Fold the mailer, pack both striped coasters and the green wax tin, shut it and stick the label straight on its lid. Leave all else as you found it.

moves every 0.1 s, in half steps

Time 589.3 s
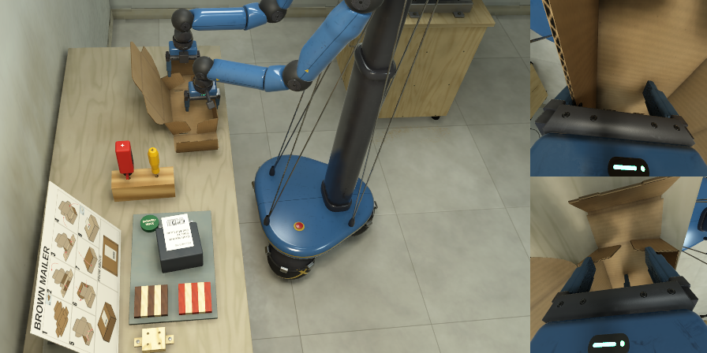C552 R449852637496600499599504515088e525795662 L465870613494598520402497483094e542796577

R532526506 L502514501
R526526506
R516524503
R514526502501500494495 L500510500
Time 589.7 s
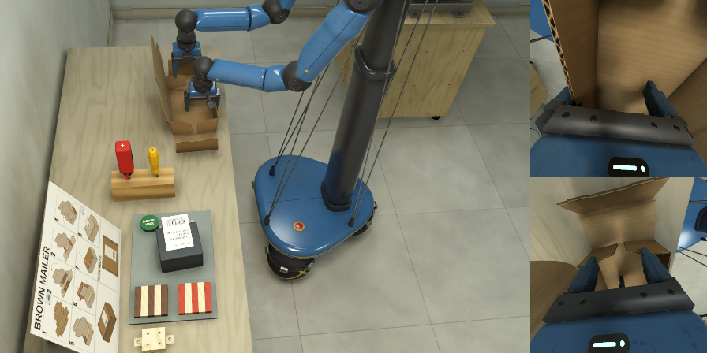C552 R452854637498600500599502515069e528797663 L465870613494598520402497483094e543796577

R514526504 L504492500
L506470501
L504440500
L504422495501498498500
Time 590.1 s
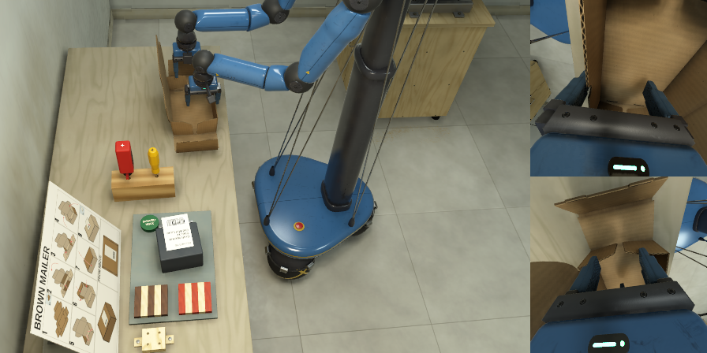C552 R452854637499600500599501515069e528797663 L466863612496598521401499483094e545797576

L504416482501492498500
L502420468502480496500
L498446448503456493500
R510524502 L497474432505434489500
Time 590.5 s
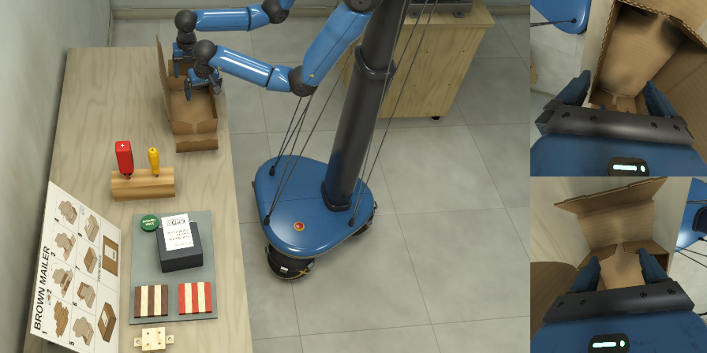C552 R452854637499600500599501515069e528797663 L467847605494597521406502465094e547798574

L495490425508422488500
L494494424508422488500
L494498424507422490500
L494500424507422490500
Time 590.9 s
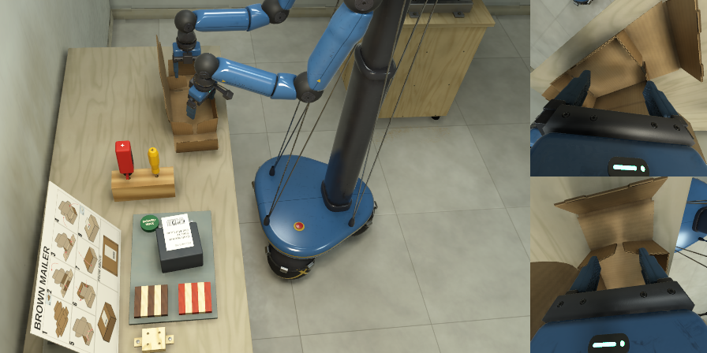C552 R452854637499600500599501515069e528797663 L466845586488597522449513415094e551799569

L496504423507422490500
L498504424505424489500
L497504430505430489500
L497504441506440492500
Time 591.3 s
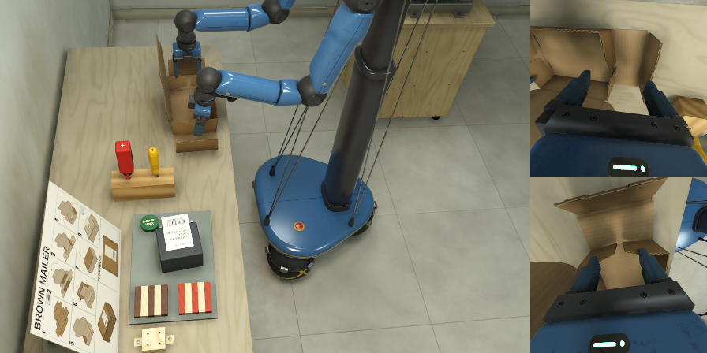C552 R452854637499600500599501515069e528797663 L465846570484597520503520402094e554800565

L498504466503464495500
hold
L498500499
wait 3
L496502503
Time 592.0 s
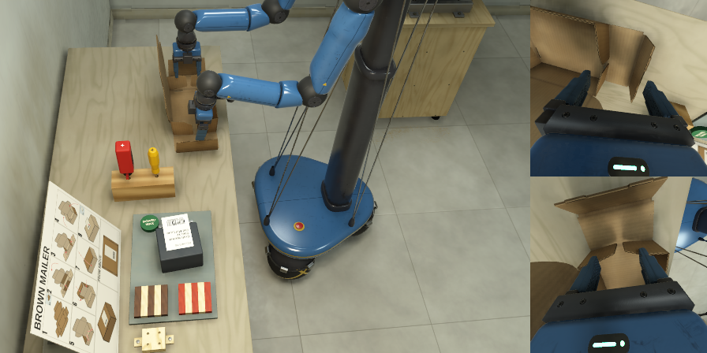C552 R452854637499600500599501515069e528797663 L466846567483597518514521403094e554800564

hold
hold
hold
L500532500
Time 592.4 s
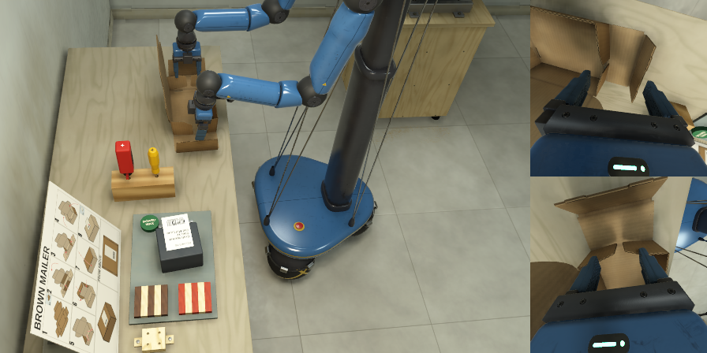C552 R452854637499600500599501515069e528797663 L465846567483597518513521403094e554800564

L500562504
L497556516
L494540526497500501500
L495542520491498500500
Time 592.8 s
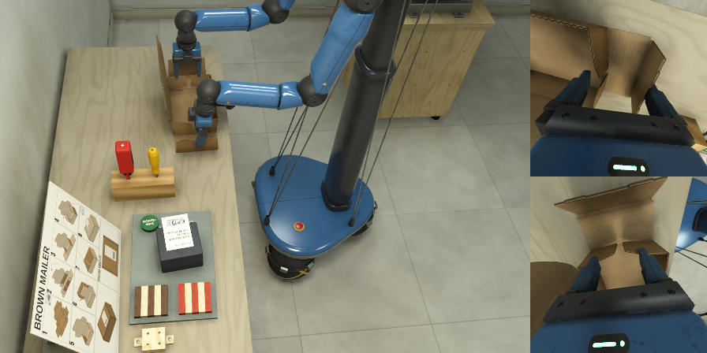C552 R452854637499600500599501515069e528797663 L465858571483597517514519403094e554800565

L498552510486498498500
L498556504481498498500
L498554504481498498500
L495534511488500497500
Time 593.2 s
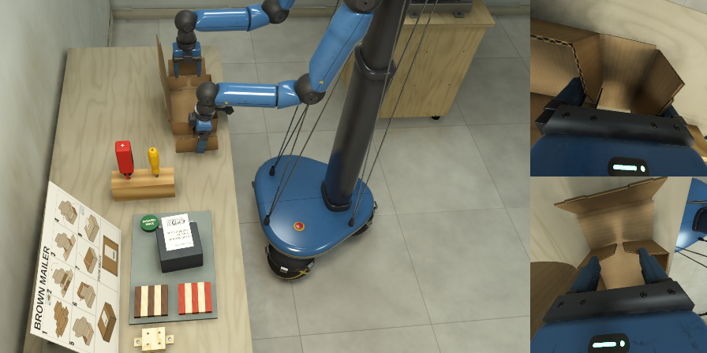C552 R452854637499600500599501515069e528797663 L465869572485599505515507401094e553800567

L494510517
L495494515506500501500
L496482514516502503500
L497470512524502505500
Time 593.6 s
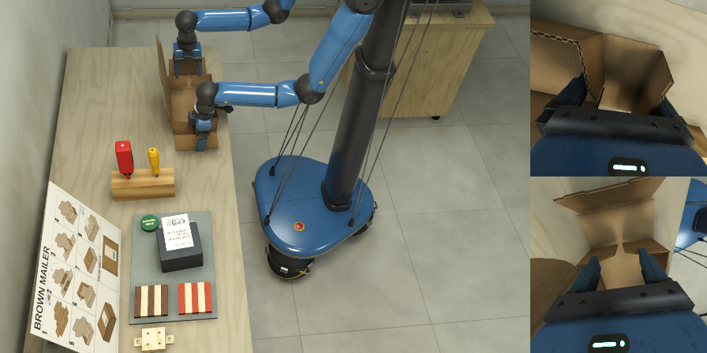C552 R452854637499600500599501516069e528797663 L465868573485598508515511402094e552800567

L497460512531502505500
L495454515533504505500
L496450518535504505500
L493450523535502505500
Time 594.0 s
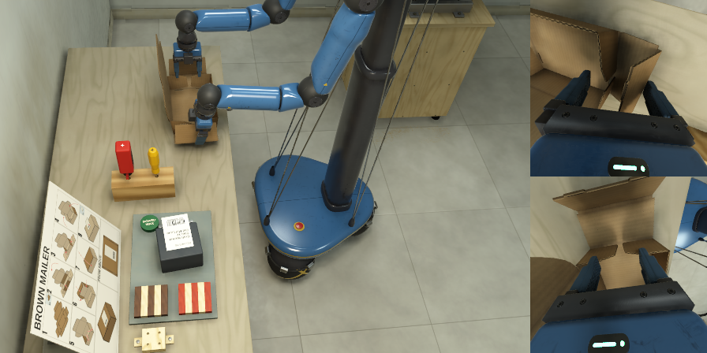C552 R452854637499600500599501515069e528797663 L465857575481593531512534407094e554800565

L494454528533502505500
L495462531533504505500
L494470532536504504500
L493480534538504504500
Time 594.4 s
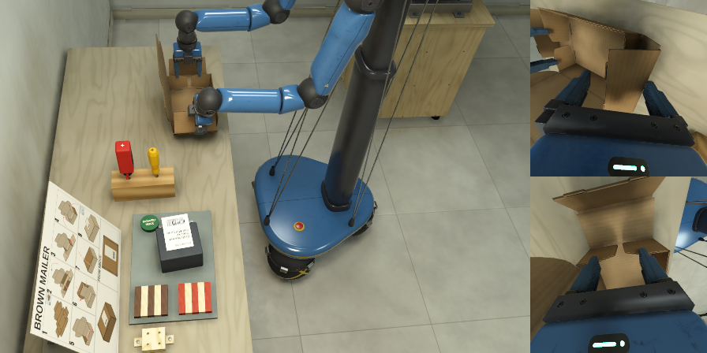C552 R452854637499600500599501515069e528797663 L464849579480584550510552415094e554800563

L492490536539504505500
L493500534540504503500
L493510530537502502468
L495518524526500501500
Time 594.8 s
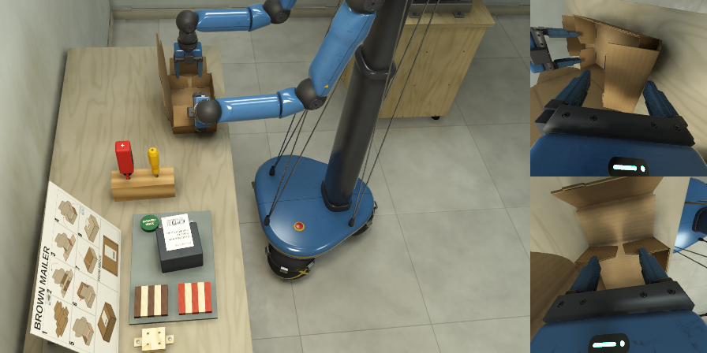C552 R453854637499600500599501516069e528797663 L464847583480569570507572431094e552799561

hold
L492500507507500503500
hold
hold
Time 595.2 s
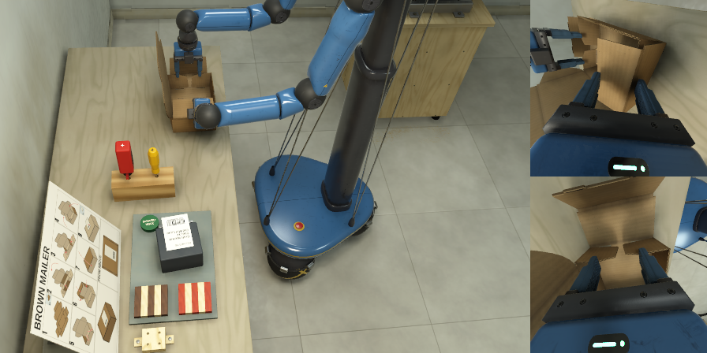C552 R452854637498600500599502515069e528797663 L463848585479565573506575435062e552800561

hold
hold
hold
hold
hold
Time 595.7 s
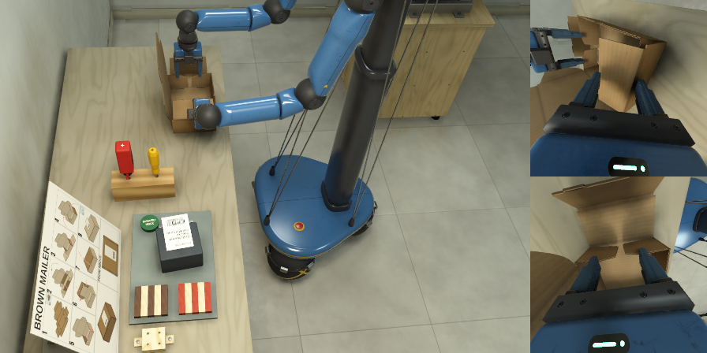C552 R453854637498600500599502515069e528797663 L463848585479565573506575435062e552799561

L494506513481502498482
L492514521460502497500
L492520516453498498500
L493526506451494501500
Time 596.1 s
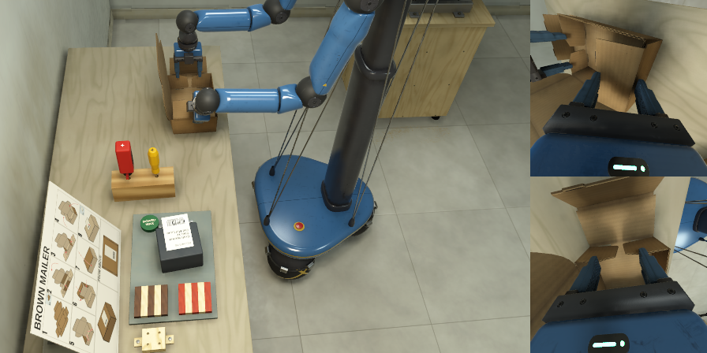C552 R453854637498600500599502515069e528797663 L463850587480581555507557418062e553800564

L487528499450492508500
L483528499454490514490
L478534499458490520500
L475536502463492522493
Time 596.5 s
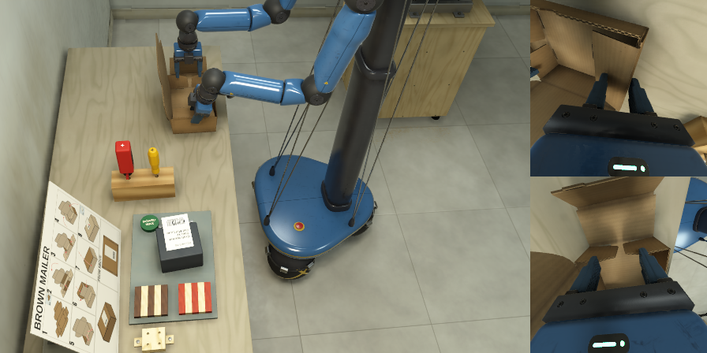C552 R453854637498600500599502515069e528797663 L460855586468593520510525404039e558801568

L474536499467492522500
L472538498471492524490
L469538495476494524492
L470538493484496521490
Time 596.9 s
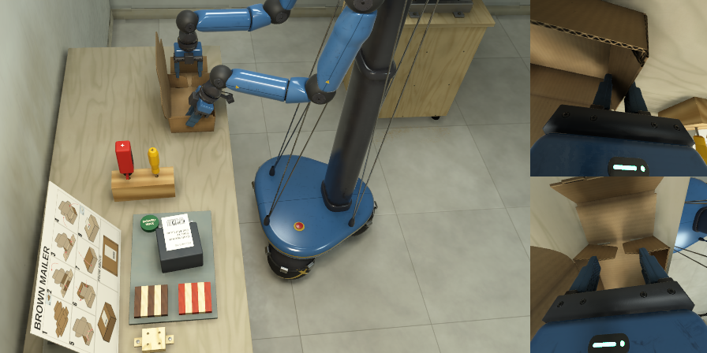C552 R453854637498600500599502515069e528797663 L455861585451587497513503401026e561801570

L477534487491498514500
L484522482496498505484
L491516482
L493512488
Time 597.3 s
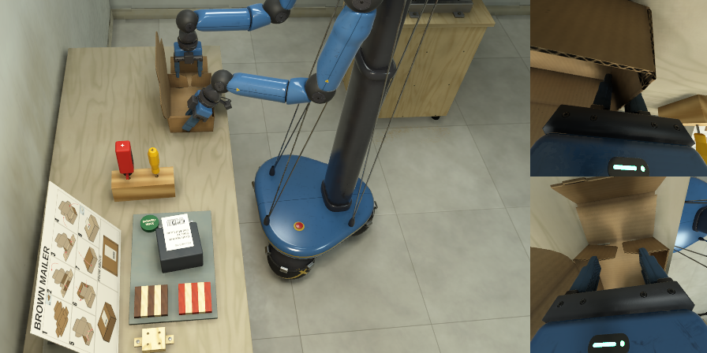C552 R453854637499600499599501515069e528797663 L453864583446584493513500401025e561801570

L495510491500500500500
hold
hold
hold
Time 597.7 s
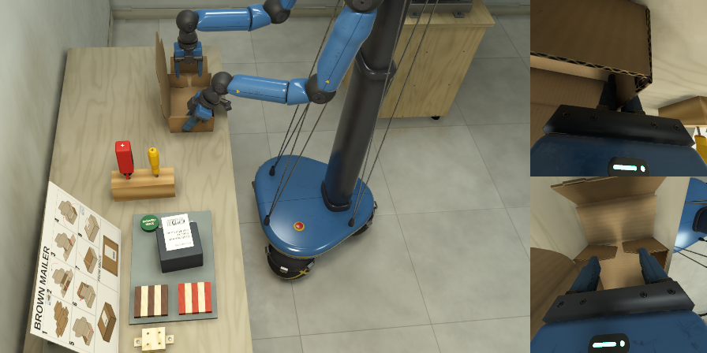C552 R453854637499600500599501515069e528797663 L452865583445584494512501401015e561801570

hold
L497506492498498499494
L497506492498498499504
hold
